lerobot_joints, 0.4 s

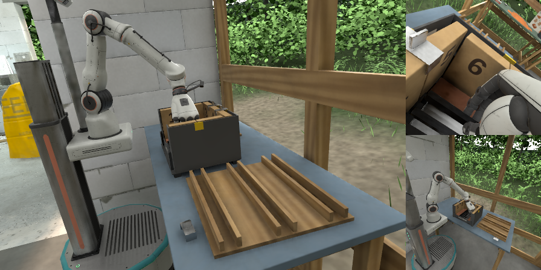R joints 27 10 124 -56 47 83, 461 -292 112, 0 12 -99, 0 -99 -12, 8, tips 21 53 176, 34 82 178, 8 82 178, -15 61 79, -31 59 72. Torso joints 470. Base. Camera 270 -1323 475, 21 92 -32, 96 -26 -11
{"j1.pos": 26.7, "j2.pos": 10.1, "j3.pos": 123.5, "j4.pos": -55.9, "j5.pos": 47.2, "j6.pos": 83.2, "grip.pos": 6, "thumb_x.pos": 21.5, "thumb_y.pos": 52.7, "thumb_z.pos": 176.2, "index_x.pos": 34.3, "index_y.pos": 81.6, "index_z.pos": 177.9, "middle_x.pos": 8.4, "middle_y.pos": 81.7, "middle_z.pos": 178.0, "ring_x.pos": -14.6, "ring_y.pos": 61.0, "ring_z.pos": 79.3, "little_x.pos": -31.1, "little_y.pos": 59.5, "little_z.pos": 71.9, "t1.pos": 470.4, "forward.pos": 0.0, "left.pos": 0.0, "turn_left.pos": 0.0}

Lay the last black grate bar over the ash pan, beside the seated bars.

{"j1.pos": 26.6, "j2.pos": 10.2, "j3.pos": 123.4, "j4.pos": -56.2, "j5.pos": 47.2, "j6.pos": 83.5, "grip.pos": 0, "thumb_x.pos": 26.5, "thumb_y.pos": 85.7, "thumb_z.pos": 162.2, "index_x.pos": 30.7, "index_y.pos": 64.5, "index_z.pos": 171.3, "middle_x.pos": 8.2, "middle_y.pos": 64.8, "middle_z.pos": 169.4, "ring_x.pos": -14.2, "ring_y.pos": 60.7, "ring_z.pos": 79.6, "little_x.pos": -30.4, "little_y.pos": 59.4, "little_z.pos": 71.9, "t1.pos": 470.5, "forward.pos": 0.0, "left.pos": 0.0, "turn_left.pos": 0.0}
